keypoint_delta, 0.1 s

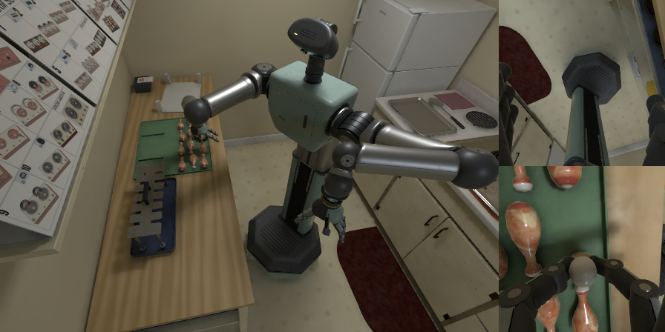R -263 1021 1136, 0 97 23, 98 -4 18, 7, tips 0 -13 145, 23 91 138, 0 12 146, -23 91 139. L 247 775 437, 0 100 0, -94 1 33, 126, tips 0 76 145, 23 -74 147, 0 -74 147, -23 -74 147. Base. Camera 1106, 1 74 68, 100 -1 0

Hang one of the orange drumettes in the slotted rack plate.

R500500498507500503493501501t500503499i500500500m500495498r500500500 L500500500 B500500500
